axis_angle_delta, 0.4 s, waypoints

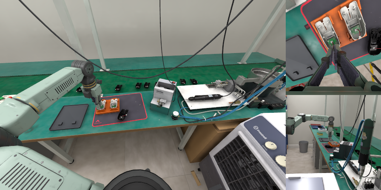R 712 210 35, 0 0 -100, -39 -92 0, 4. Base. Camera 240 -10 507, 75 -9 -66, -12 -99 0

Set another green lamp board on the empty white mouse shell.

position: 0.0 0.0 -0.9; rotation: 0.40 -0.91 -0.11 0.1; gripper: 0.0
base: 0.0 0.0 0.0
